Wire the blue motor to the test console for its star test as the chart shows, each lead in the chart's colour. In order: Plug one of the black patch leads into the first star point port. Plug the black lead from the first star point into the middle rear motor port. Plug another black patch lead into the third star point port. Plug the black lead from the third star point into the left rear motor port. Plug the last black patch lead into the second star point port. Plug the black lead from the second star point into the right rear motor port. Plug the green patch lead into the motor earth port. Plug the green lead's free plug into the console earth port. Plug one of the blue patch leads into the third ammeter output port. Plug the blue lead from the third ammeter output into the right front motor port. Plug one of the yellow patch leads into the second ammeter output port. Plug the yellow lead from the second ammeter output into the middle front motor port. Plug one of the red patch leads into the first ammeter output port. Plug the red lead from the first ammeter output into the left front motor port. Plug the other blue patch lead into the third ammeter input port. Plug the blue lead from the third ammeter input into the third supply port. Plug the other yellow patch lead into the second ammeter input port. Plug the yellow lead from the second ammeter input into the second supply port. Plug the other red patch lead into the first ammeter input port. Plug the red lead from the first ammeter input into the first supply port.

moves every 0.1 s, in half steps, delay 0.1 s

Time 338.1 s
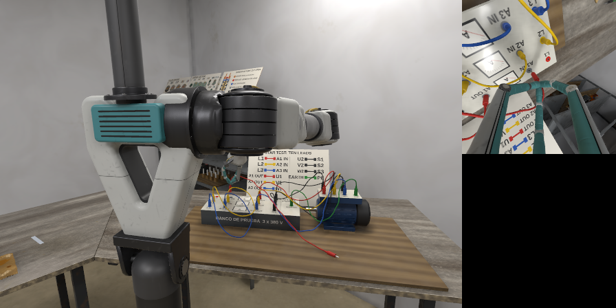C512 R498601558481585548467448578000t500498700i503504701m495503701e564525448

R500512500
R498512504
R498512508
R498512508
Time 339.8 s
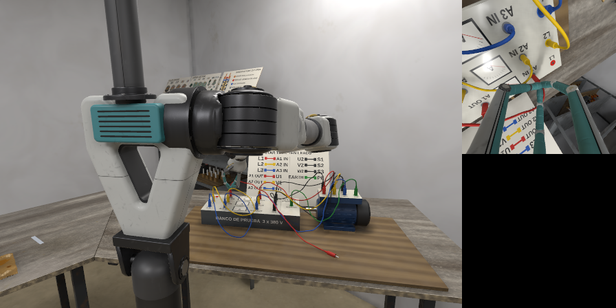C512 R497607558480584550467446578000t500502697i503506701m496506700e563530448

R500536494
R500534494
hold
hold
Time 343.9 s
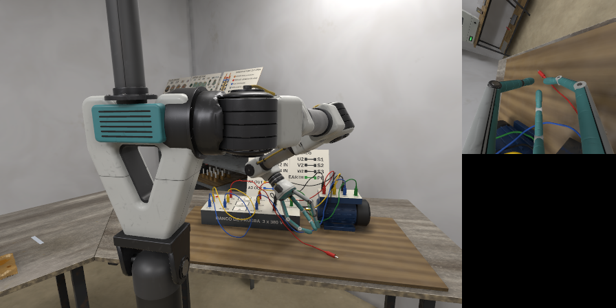C512 R572621472553564444456577546024t500481699i516509699m484509699e569523444

R506534488
hold
R500504498
R498500498
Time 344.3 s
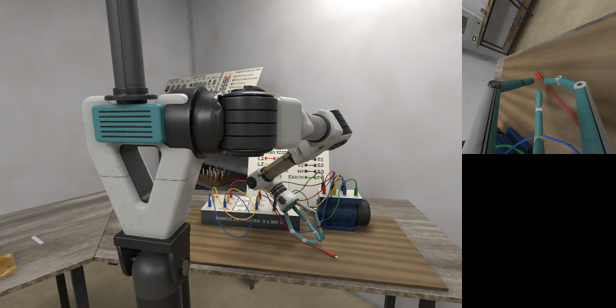C512 R573627470554563444456578545024t500481699i516509699m484509699e568526444

hold
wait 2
R504504490500506500500t500504500i497498500m504498500
R512512482500510500500t500505498i494497498m506497498
R516520478500512500500t500501500i499500500m501500500
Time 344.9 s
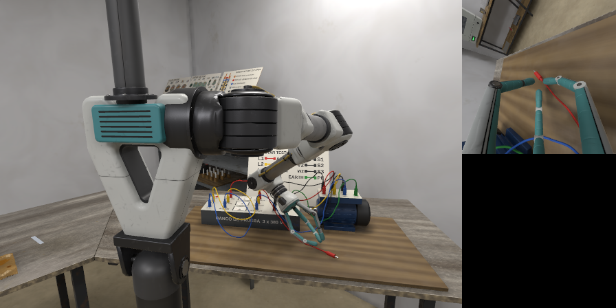C512 R574628469553563443457578546017t500485699i513507699m487507699e569526444

R514524480500512500500t500503499i497498499m503498499
R508524488t500510497i489493496m512493496
R502524494t500499500i500500501m500500501
R498522498t500505499i493496498m507496498
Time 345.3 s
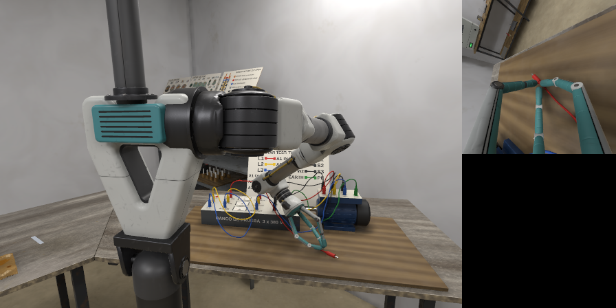C512 R576632466549563440460578548007t500488698i508504698m492504698e569529443

R496520498t500495503i506504503m494504503
Rt500497502m495503502
R498506498
Ri504503501m496504501
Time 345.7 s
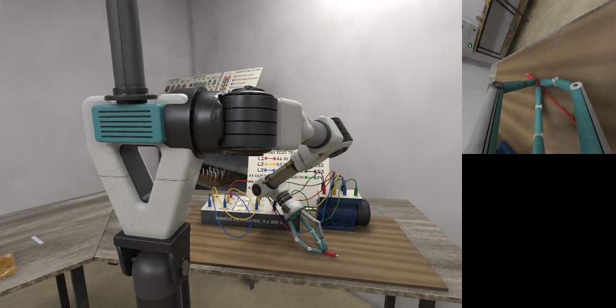C512 R576634466550563440460578548010t500486700i509504698m491504698e568531443

Rt500503500i500501501m500502501
Rt500505500i498500501m502500501
Rt500505500
Rt500505500i496500501m503500501
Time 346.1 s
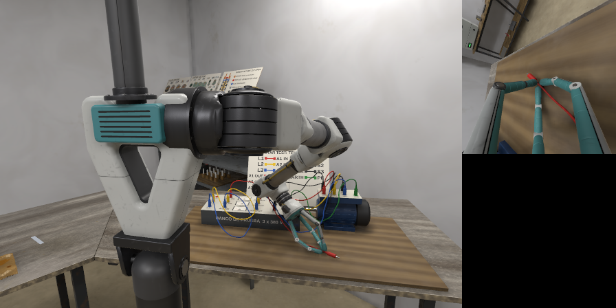C512 R576635466549563440460578548004t500491700i508502699m492502699e568531443

Rt500505500i496500501m504500501
Rt500505500i495500501m504500501
Rt500507499i494499500m506499500
Rt500508499i493499499m507499499
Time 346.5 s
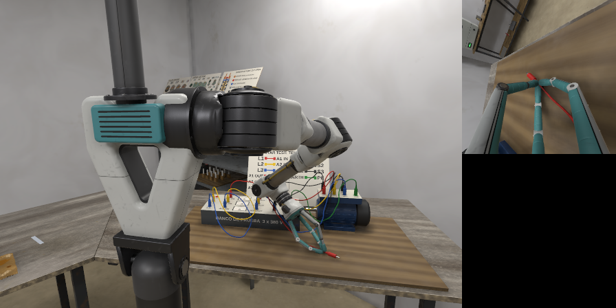C512 R576634466550563440460578548001t500493701i507501701m493501701e568531443

Rt500508499i492498499m508498499
hold
Rt500510496i491497496m509497496
Rt500518492i480491491m520491491
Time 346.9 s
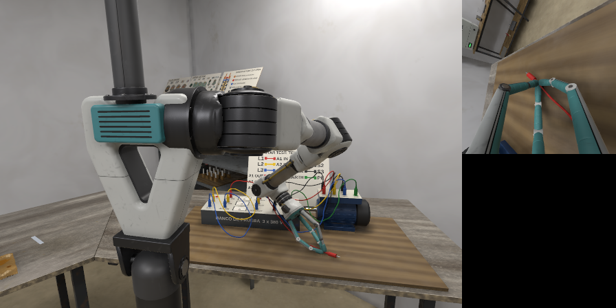C512 R576634466550563440460578548000t500494702i506501701m494501701e568531443

Rt500526488i471486485m529486485
Rt500527488i470484484m530484484
R498498498
R498494498
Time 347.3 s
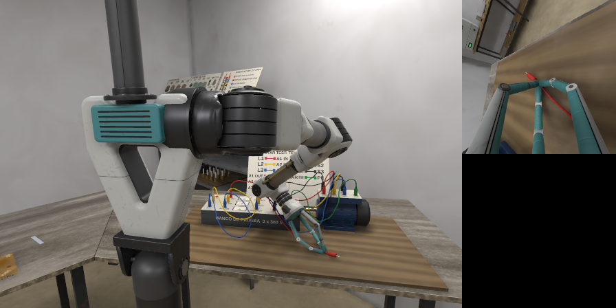C512 R576634466550563440460578548000t500495701i505502700m495502700e568531443

R498484498
R498468498
R498448498
R496426498e520454492
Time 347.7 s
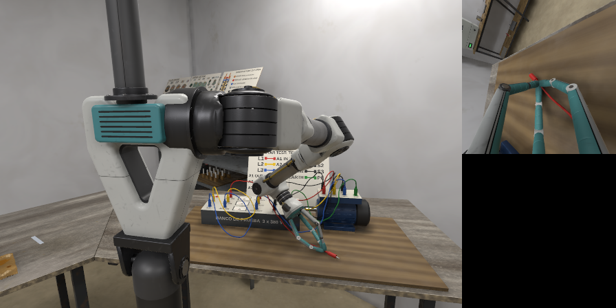C512 R576631466549563440460578549000t500496701i505502700m495502700e570529442

R496412496
R498426498
hold
R498480498
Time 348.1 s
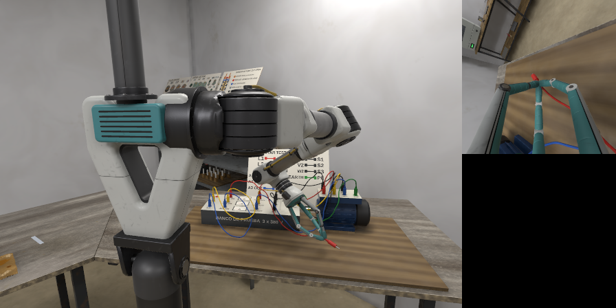C512 R576620466550563440460577549000t500496701i505502700m495502700e573522440

hold
hold
hold
hold
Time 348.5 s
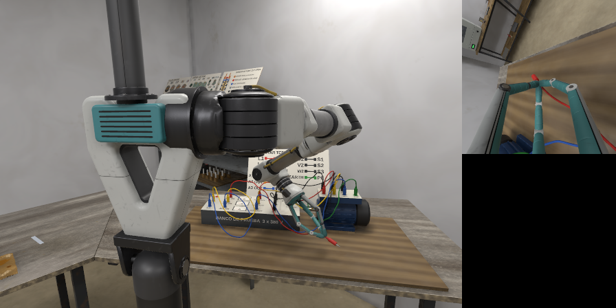C512 R576619466549563440460578548000t500496701i505502700m495502700e573521441

hold
hold
hold
R488470510504504500500t500532484i462479478m538479478
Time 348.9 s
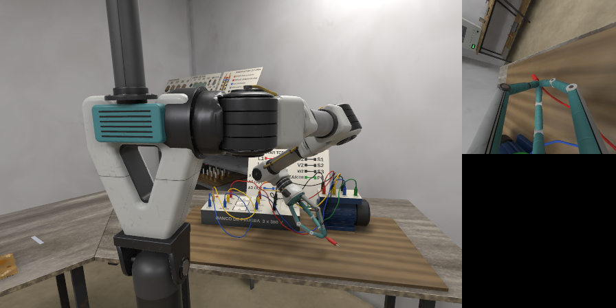C512 R576619466549563440460578548000t500496701i505502700m495502700e573521441

R477444525510508500500t500534483i460478476m540478476
R455420549520514500500i460477475m540477475e494452510
R437416567526520497500e475434529
R422418584532526497500e463434537
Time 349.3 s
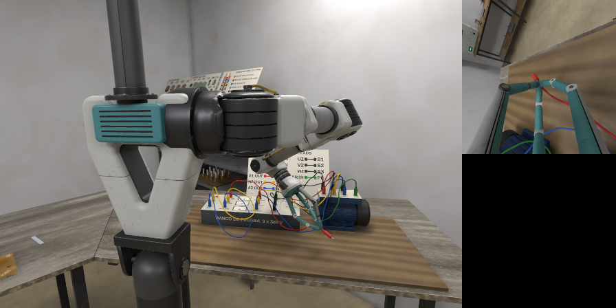C512 R571610472546568443463573557000t500497700i505503700m495503700e572515442

R414424594534530497500e459442535
R408430594538532499500e461454533
R406436594540532499500
R404442590540532499500
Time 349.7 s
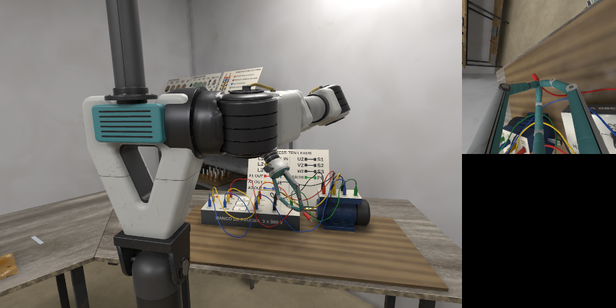C512 R557600487538578450475561575000t500497700i505503700m495503700e566506447

R404446586542532499500
R404448582542532499500
R404450578542532499500e468472519
R404454574542532499500e464470521
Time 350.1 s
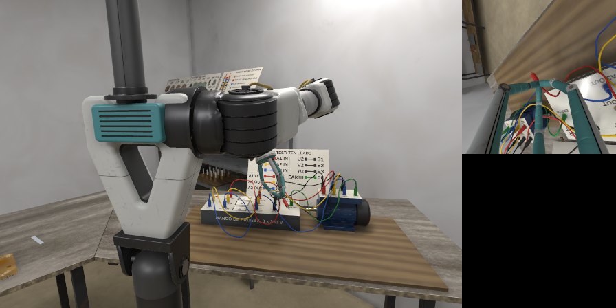C512 R542593502531587462490542590000t500497700i505503700m495503700e560502451

R404456572542534499500e464468519
R402458570542534499500
R401462568542534499500
R399464566542532499500
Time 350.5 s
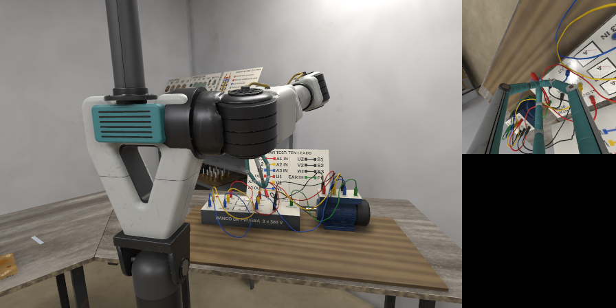C512 R527587515526594478507521597000t500497700i505502700m495503700e554497454

R399468564542532499500
R397470564542532499500
R395472562542532499500
R393474564542532499500
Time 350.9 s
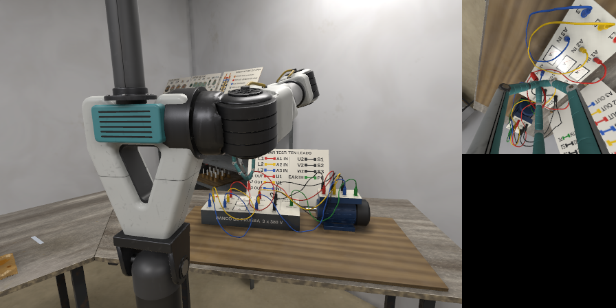C512 R509582527525597497527496596000t500497700i505502700m495503700e547495458

R391476566542532499500
R389480568542532499500
R388486570544532499500
R388494574544532499500
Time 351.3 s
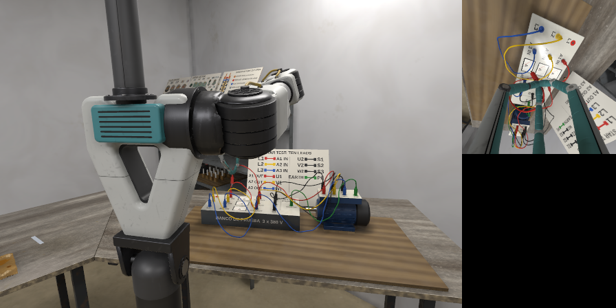C512 R494580538526596512541478589000t500497700i505502700m495503700e536495462

R390502580544532499500e399522532
R404522590542532499500e393532528
R422546594540532499500
R456572581536526499500t500533483
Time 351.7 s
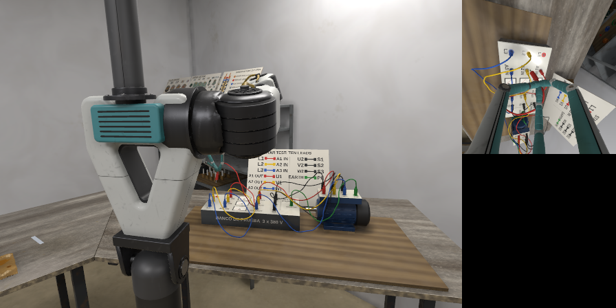C512 R479582553530591528555460573000t500497700i505502700m495503700e520499467

R483590560530520499500
R505588540520512500500
R511574524
R508546510
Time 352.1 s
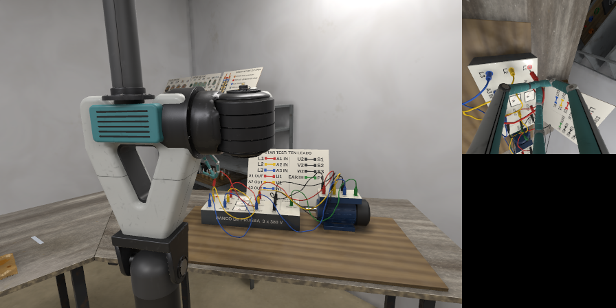C512 R478595562534587536562451562000t500497700i505503700m495503700e513510469

R502524502
hold
hold
hold
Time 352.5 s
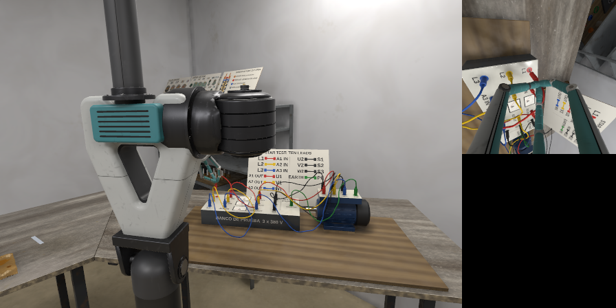C512 R479599563534587536562451561000t500497700i505503700m495503700e513512469

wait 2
R500502502
R502508504
R502512504
R502514502e490510502
